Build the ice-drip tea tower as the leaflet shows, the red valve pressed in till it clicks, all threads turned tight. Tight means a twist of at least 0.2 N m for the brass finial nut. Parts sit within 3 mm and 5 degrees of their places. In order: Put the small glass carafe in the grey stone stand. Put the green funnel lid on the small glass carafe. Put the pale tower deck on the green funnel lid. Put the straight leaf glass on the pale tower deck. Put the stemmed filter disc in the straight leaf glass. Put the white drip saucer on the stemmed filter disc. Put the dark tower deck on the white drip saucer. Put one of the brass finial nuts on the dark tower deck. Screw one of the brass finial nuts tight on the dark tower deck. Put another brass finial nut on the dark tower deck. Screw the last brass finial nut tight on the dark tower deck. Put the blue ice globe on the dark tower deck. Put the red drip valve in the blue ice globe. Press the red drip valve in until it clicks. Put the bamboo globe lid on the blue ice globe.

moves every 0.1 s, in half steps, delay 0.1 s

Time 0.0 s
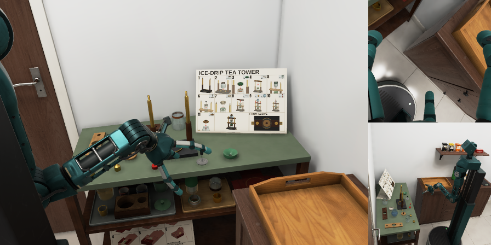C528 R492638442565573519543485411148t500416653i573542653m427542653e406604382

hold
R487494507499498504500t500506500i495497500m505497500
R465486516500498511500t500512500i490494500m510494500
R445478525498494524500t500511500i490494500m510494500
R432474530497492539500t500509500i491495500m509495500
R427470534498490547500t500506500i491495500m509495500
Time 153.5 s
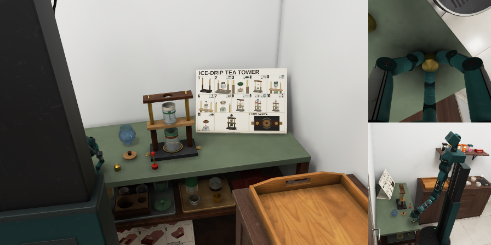C528 R394680496500600500408500461023t500480653i517510654m483510653e406589440

Rt500513495i487492492m514492492
Rt500513495i487492492
Rt500511495
hold
hold
R503482501
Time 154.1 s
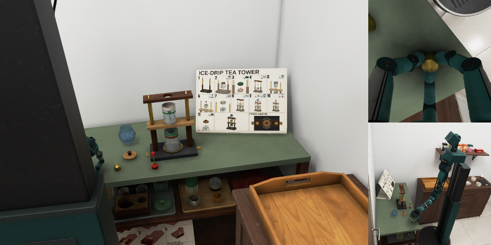C528 R394680496500600500408500461020t500483652i516509652m484509652e406589440

R510460503
R527438505
R548422509500498500500t500511495i486492492m514493493
R564416514500496500500t500513494i484491491m516492491
R574420517499496498500t500514493i482490490m518491490
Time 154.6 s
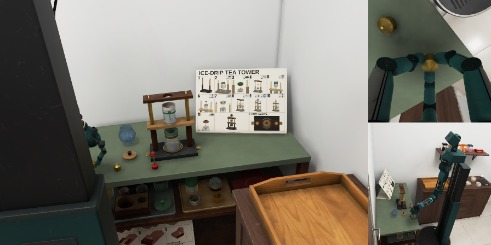C528 R401665498499600500408500460020t500483652i516509652m484509652e412590432

R577422520499496498500t500515492i481490489m519490489
R577424522500494500500i481490489m519491490
R579424521499494498500t500515493i481490489m519491490
R580426523499494498500i481490489m519491490
R579424525499492498500i481490489m519491490
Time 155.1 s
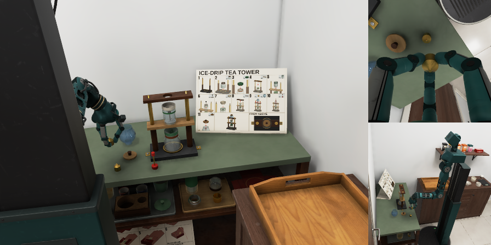C528 R422644503499600500410499456019t500483652i516509652m484509652e413590431

R577424526499492498500i481490489m519491490
R578424528499492498500i481490489m519491490
R577424532502492499500i481491489m519492490
R578426534502492499500i481491489m519492490
R578428536499492498500i481491489m519492490
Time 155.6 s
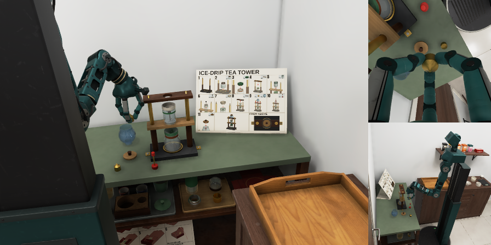C528 R443623511499600500414500449019t500483652i516509652m484509652e416589444

R581432537499494498500i481491489m519492490
R583436539500494500500i481491490m519492490
R586442540500494500500i481491490m519492490
R587446542499494498500i481491490m519492490
R592452544499494498500i481491490m519492490
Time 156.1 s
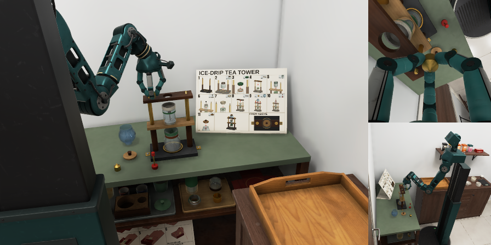C528 R466606522499600500417499444019t500483652i516509652m484509652e429582463

R594462545502494499500i481491489m519493490
R594476544502496499500i481491489m519493490
R587492542i481491489m519493490
R561514529502498499500i481491490m519493490
R531530515i481491490m519493490
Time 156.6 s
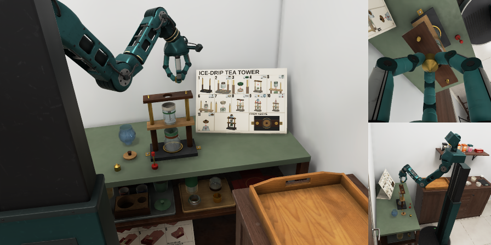C528 R491600533499600499419499441019t500483652i516509652m484509652e444570474

R510524505i481492489m520493490
Ri481492489m520493490
Rt500515492i481492489m520493490
Ri481492490m520494490
R500504500i481492490m520494490
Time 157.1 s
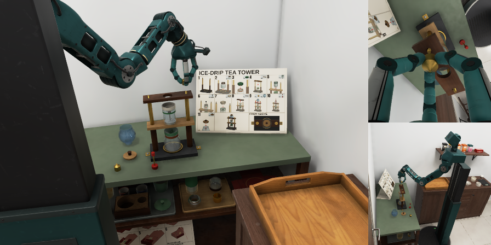C528 R493604534500600500420500440019t500483652i516509652m484509652e444571474

R501514502501500497500i481492490m520494490
R499526503503500497500i481492490m520494490
R499528503i481492490m520494490
R498524501502500499500i481492490m520494490
R500518500i481492490m520494490
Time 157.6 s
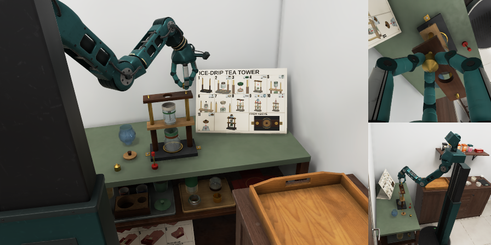C528 R493609535501600502420502440019t500483652i516509652m484509652e443573472

R499516498i481492490m520494490
R500512500i481492490m520494490
R500510500i481492490m520494490
Ri481492490m520494490
Ri481493490m520494490
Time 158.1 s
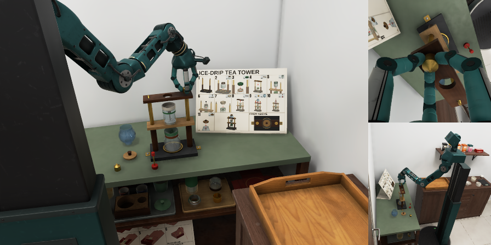C528 R493612535501600502420502440019t500483652i516509652m484509652e442573471

R500502500i480492490m520495490
Ri481492490m520495490
R500502500500504500500i481493490m520495490
R500502500498518501500i481493490m520495490
R499502498496536501500i481493490m521495490
R497502499497564503500i480492490m521495490
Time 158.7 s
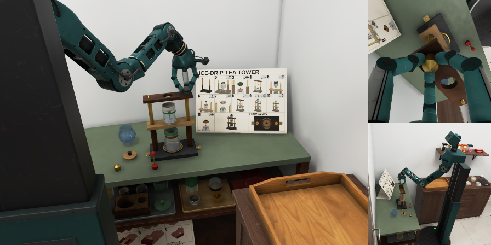C528 R493612535501600501412501452019t500483652i516509652m485509652e442572473

R497502499499588503500i480492489m520495490
R497502499498598501500i480492490m520495490
R497502499498602501500i481493490m520495490
R497502499500602500500i480493490m521495490
R498502501500602500500i480492489m521495490
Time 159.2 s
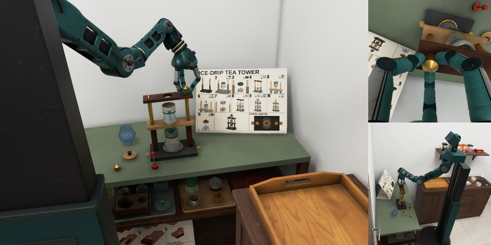C528 R493613535500600501412500547019t500483652i516509652m485509652e444562484

R498500501498598501500i480493490m521495490
R498500501498590501500i481493490m521495490
R498500501498562501500i480493490m521495490
Rt501514493i480493490m521495490
R498500501501504502500i480493490m521496490
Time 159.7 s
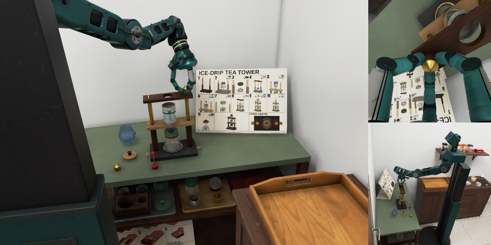C528 R493613534501600500449501586019t500483652i516509652m485509652e451546493

Ri480493490m521496490
Rt500512494i483494491m517494492
Rt500505498i492497497m508498497
R496500501500498500500t500499500i501500500m499500500
R496502501500494500500t500499500
R498502501500488500500t500499500i502501500m499501500
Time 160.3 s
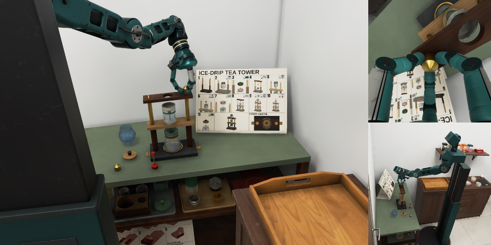C528 R493613535500600500447500585023t500481652i517510652m483510652e451547493

R498502501500462500500t500498500i502501500m499501500
R498502501500430500500t500496500i504502500m497502500
R498500501500412500500
R500498500500408500500
R501498497502408499500t500499500
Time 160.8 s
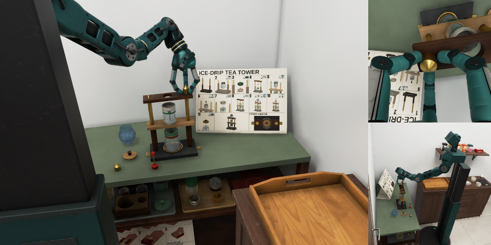C528 R493613535500600500408500538031t500477652i521512652m480512652e444561485

R501500497502408499500
R499502498500408500500t500499500
R500500500499410498500m499500500
R500500500500408500500
R501500497500410500500
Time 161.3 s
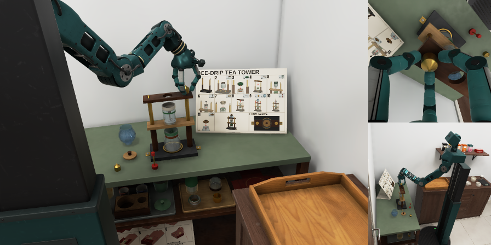C528 R493613535500600499415500447032t500476652i521512652m479512652e442572474

R502500499502440499500
R502500499502476499500
hold
hold
R499502498500502500500t500501500i499499500m501499500
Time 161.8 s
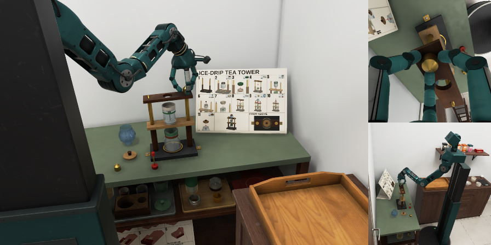C528 R493613535500600500427501432032t500476652i521512652m479512652e443573471

R499500498500504500500t500505500i496498500m504498500
R499500498500506500500
R500500500500510500500t500505500i496498500m504497500
R500500500500522500500t500505500i496497500m504497500
R500500500500538500500t500499500i496498500m505497500
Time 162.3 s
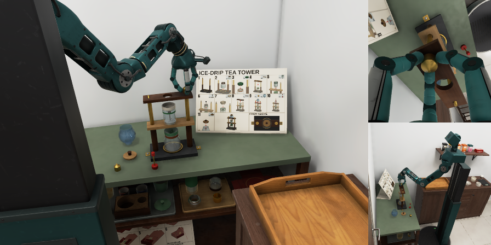C528 R493613535500600501420501439023t500481653i517510653m483510653e442573471

R500500500498558501500t500501500i499500500m501499500
R500500500498574501500t500507497i492496496m508495496
R500500500500582500500t500514494i486492492m514492492
R498500501500584500500t500517492i481489489m519489488
R498500501500586500500
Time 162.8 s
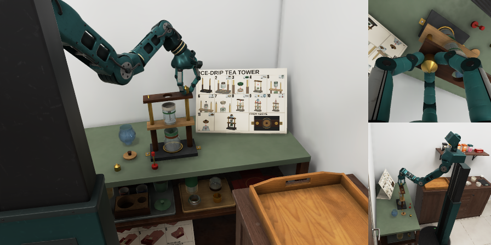C528 R493613534500600500400500503020t500482652i515509652m484509653e442568479

R498498501500584500500
R498498501500584500500m518489489
R499498503500584500500i483490490m518489489
R501498502500584500500
R501498502500576500500
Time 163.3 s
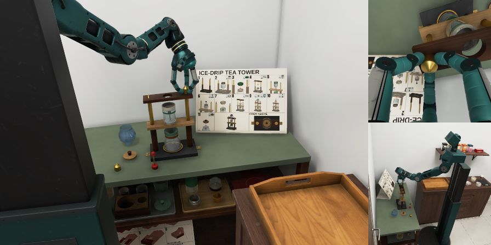C528 R493613534500600500432500573019t500482652i515509652m484509652e448553490

R500498500500548500500
hold
Rt500511495i489493494m512492493
Ri489493494m512492493
R500498500500500500500i489492494m512491493
Ri489492494m513491493
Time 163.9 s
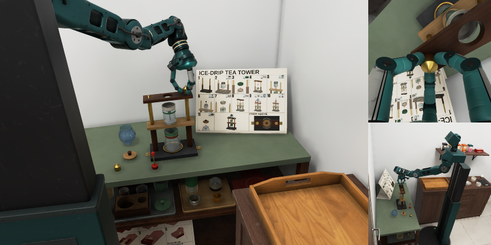C528 R493613534500600500449500586020t500482652i515509652m484509652e451547493

Rt500506498i494496497m507495497
R501498502500498500500t500501500i499500500m500500501
R501498502500496500500t500499500i501500500m499500500
R500498500500492500500t500499500i501501500m499501500
R500500500500472500500t500498499i501501499m498501499
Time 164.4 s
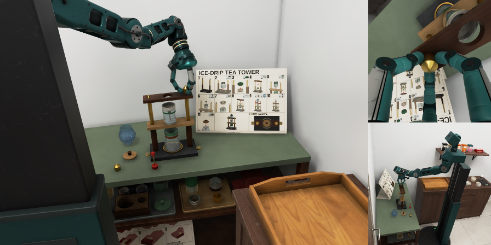C528 R493613535500600500447500585023t500480653i517510653m483510653e450547493

R501502502500440500500t500498499i502501499m498501499
R498502501500416500500t500495499i504502499m496502499
R497500499500408500500t500497500i504502500m497502500
R499500496500408500500
R499500498500408500500
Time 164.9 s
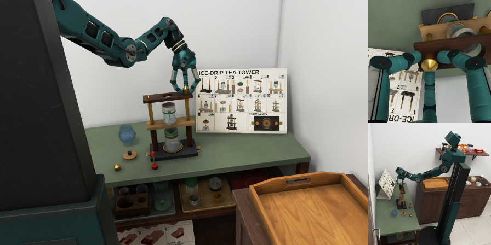C528 R493613535500600500406500535032t500475652i521512652m479512652e444564483

R499500498500408500500
R501502497500408500500
R502502499502410499500
R500500500502410499500
R499498498500430500500
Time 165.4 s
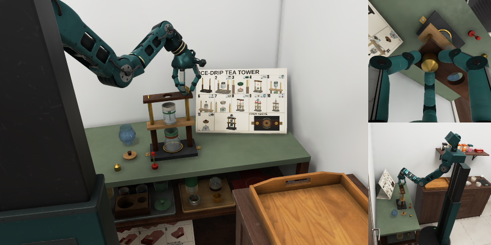C528 R493613535500600500417500444033t500475652i522512652m479512652e442572472

R501500497500466500500
hold
R500500500500498500500
R500500500
hold
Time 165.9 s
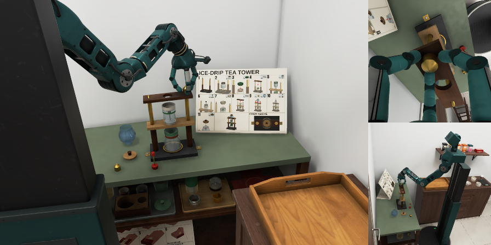C528 R493613535500600500427500432033t500475652i522512652m479512652e443573471

R500500500500502500500t500505500i496498500m504498500
R500500500
R500500500500504500500t500505500m504498500
R499500498500506500500t500505500i496498500m504497500
R499500498500516500500t500502500i496498500m504497500
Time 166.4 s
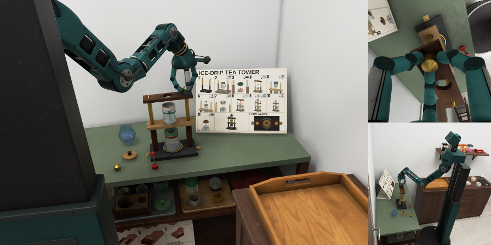C528 R493613535500600500425500434025t500480652i518510652m482510653e443573471

R500500500500530500500t500499500i496498500m501500500
R499500498500548500500t500504498i497498498m504498498
R499500498500568500500t500510496i490494495m511493494
R500500500500580500500t500514494i488493493m515491492
R499500503500584500500i488493493m515491491
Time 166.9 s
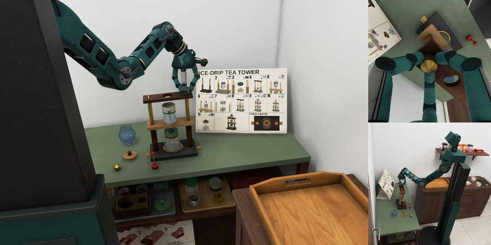C528 R493613534500600500404500471021t500481653i515509652m483510653e442570476

R499500503500584500500t500514493i486492492m517490490
R499498503500584500500t500515493i485491491m519489489
R499498503500584500500t500516493i484491491m519488489
R501498502498584501500m519488489
R501498502498584501500m519488489
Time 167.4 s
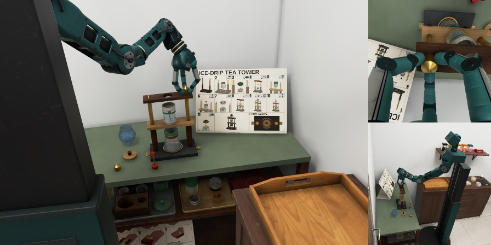C528 R493613534500600500412500548019t500482652i515509651m484509652e446559487

R501498502500584500500
R501498502500564500500
R501498502501532502500
hold
hold
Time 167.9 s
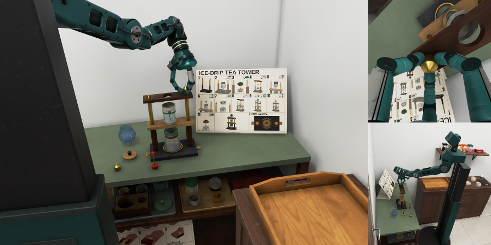C528 R493613534500600500449501586019t500482652i515509651m484509652e451546493

R502494499t500512494i488493493m515491492
R504490499500498500500t500504498i496498498m505497498
R502490499500486500500t500499500i501500500m499500500
R501492502502474499500t500499500
R495494504502468499500t500498500i501500500m498501500
